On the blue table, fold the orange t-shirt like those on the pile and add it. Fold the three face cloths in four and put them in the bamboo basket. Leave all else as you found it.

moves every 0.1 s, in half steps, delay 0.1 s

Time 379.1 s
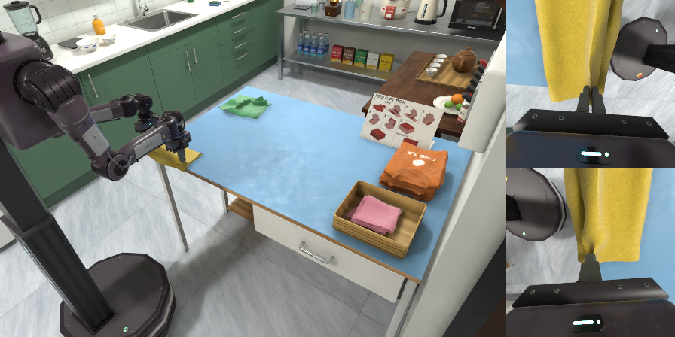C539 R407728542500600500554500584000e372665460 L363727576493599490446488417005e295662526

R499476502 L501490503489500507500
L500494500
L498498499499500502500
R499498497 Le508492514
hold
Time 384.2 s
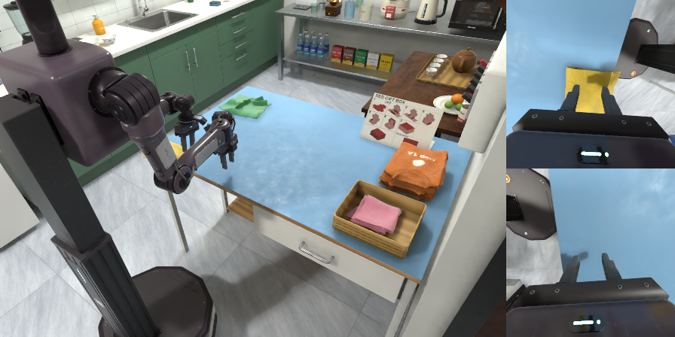C539 R465722523500600500549500587042e433665440 L418721553492599485452483414042e361657508

R496498500 B509457506
B508465505
B506473504
B504482502
B502491501
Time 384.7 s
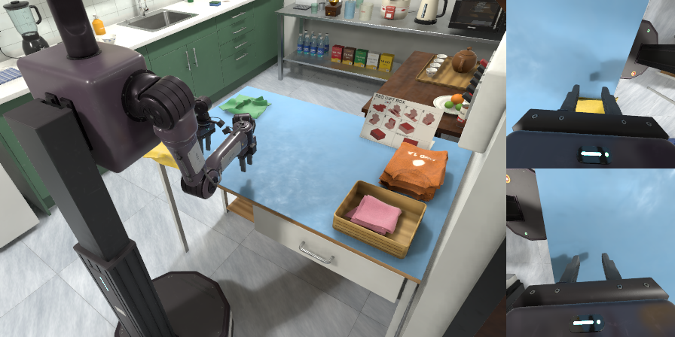C539 R481722519500600500548500588042e450665435 L433721548492599485453483413042e377657501

hold
hold
hold
hold
hold
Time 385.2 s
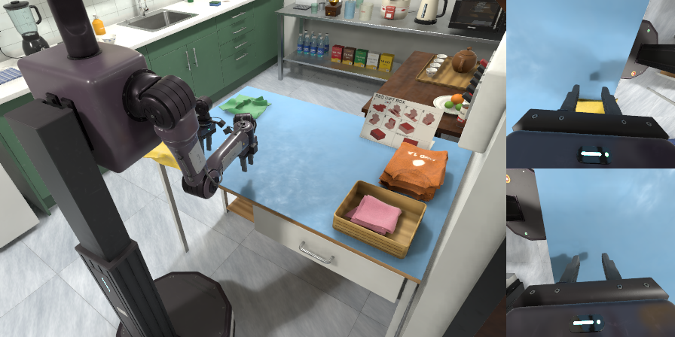C539 R480722519500600500548500588042e451665435 L433721548492599485453483413042e378657501

R504488486504500498500 L491492504506500499500
R507474474508500495500 L478486512514500497500
R509460463513502494500 L464482516520500494500
R511452455517502492503 L457476520526502492500
R513450452518502490500 L454474525531502491500
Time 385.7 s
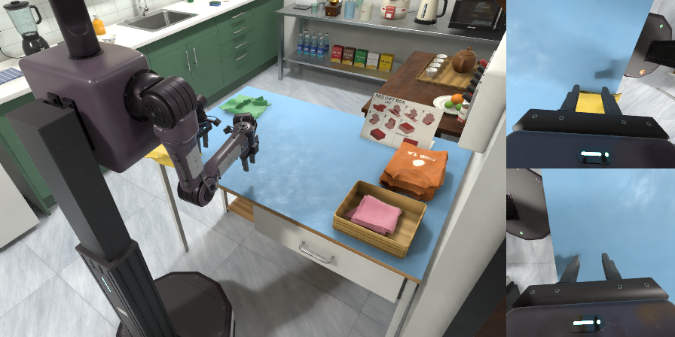C539 R483714512505599509548490587042e446667425 L427718552496600500453498412042e370661497

R515452453519502488500 L452476529533502492503
R515456457519502488500 L449480530531502491500
R513460463519502488500 L449482530530500490500
R510464469515502491500 L448486527527494486500
R509468470511502493500 L448488527522488483500
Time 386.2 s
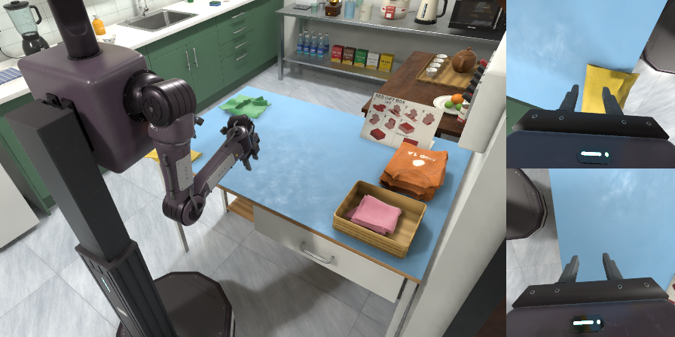C539 R487702501515595526547470583045e440666408 L413712560505595529455528415045e339662503

R508472472510500495500 L445490527517484480500
R507474474509500496500 L444490529516480477500
R508476476508502495500 L445490527516480477500
R508480479508502495500 L446492526516480477500
R506484483508500495500 L450494523516480477500e421442503
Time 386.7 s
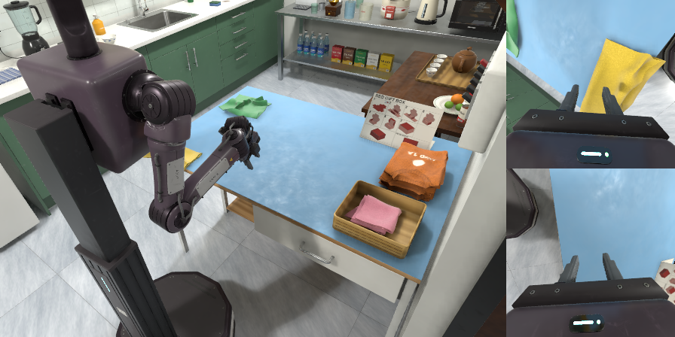C539 R489696494520592534547461579045e434664402 L398710568517587546478549415045e309647509

R504486486508500495500 L453494523516480477500
R503490488507500497500 L457494520510480476500
R503492492506500499500 L460496520504480474500
R501496494 L463498517501480472500
R503496495501500498500 L464500516499480471500
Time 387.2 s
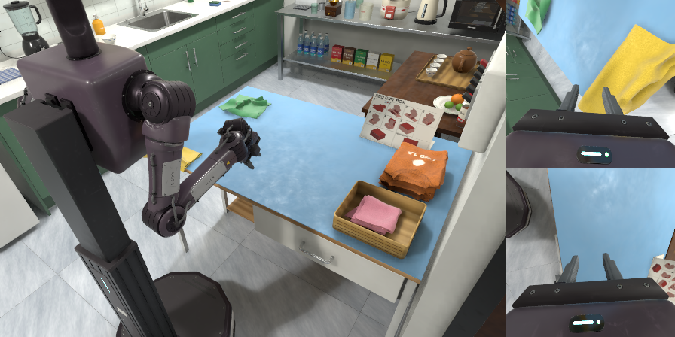C539 R489693492522590539546455577045e432662398 L388709573525579556504557418045e297637508

R501496494 L467500515499480471500
R501496494501500498500 L468500513498482473500
R501496494 L469500512498482473500
R501496494 L472500511498480473503
R500498496503502499500 L473502509499480471500
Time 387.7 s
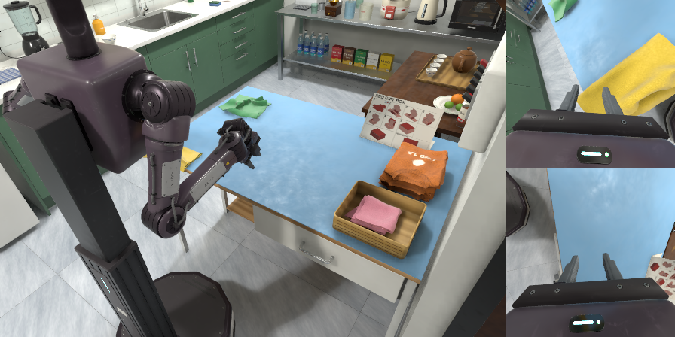C539 R490692491523589539545454577045e431662397 L378710578536571560537549421045e289630503

R502498497 L474502512499480471500
L475502510498482473500
R502498497 L476502509498482473503
L476502509496482472500
L476502509495482471500
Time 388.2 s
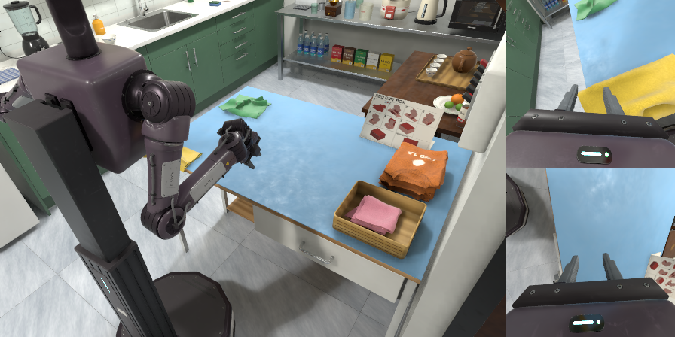C539 R490692491524588540546453576045e432661396 L371711581543562565561533428048e287630497

L475502510494482472500
L476504509494484472500
L476506509492484471500
L478504510492484471500e501506487
L476506509492484471500
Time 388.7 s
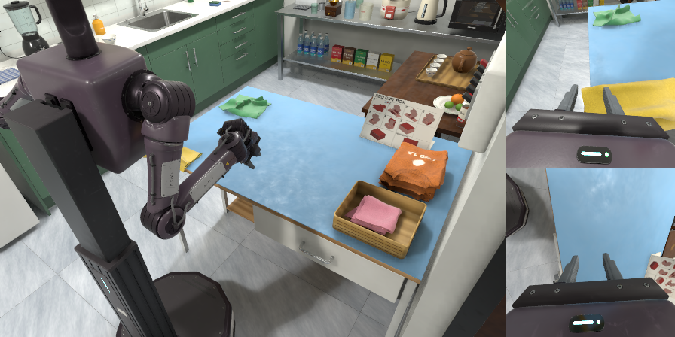C539 R490692491524588540546453576045e432661396 L364713584548555568578508438048e287631492

L477506507492484471500
L480506506492484471500
L480506509493484470500
L481508507492486471500
L481508507492484471500
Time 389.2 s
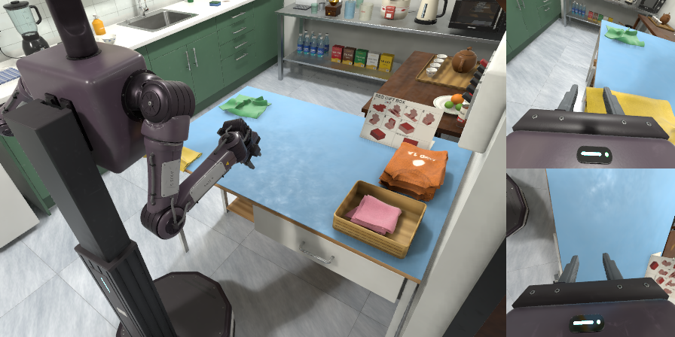C539 R490692491524588540546453576045e432661396 L358715587552547572585481451048e289636487

L482508506492484471500
L486508503492484471500
L489506503492484471500
L490508501492486471500
L489508503493490470500
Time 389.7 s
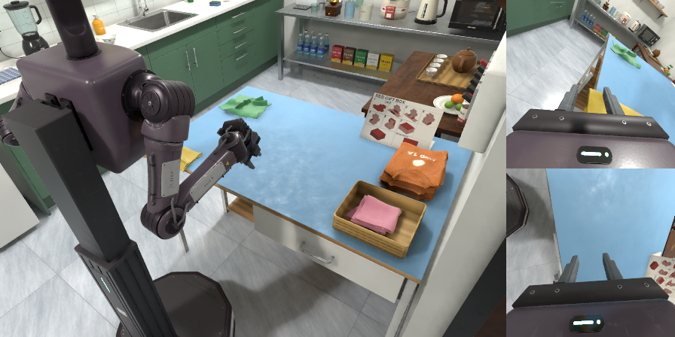C539 R490692491524588540546453576045e432661396 L354718589553538576582454466048e294642482

L492506502491494469500
L493506500491494469500
L492506502491494469500
L493508500489494468500
L493508500491494469500
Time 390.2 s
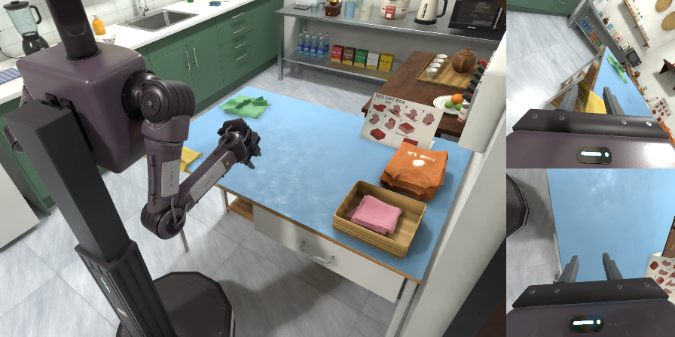C539 R490692491524588540546453576045e432661396 L352720590558528576565428477048e299648481

L493506500492494467500
L493508500492496467500
L496508500491496469500
L496508500489494468503
L496510500489494468500
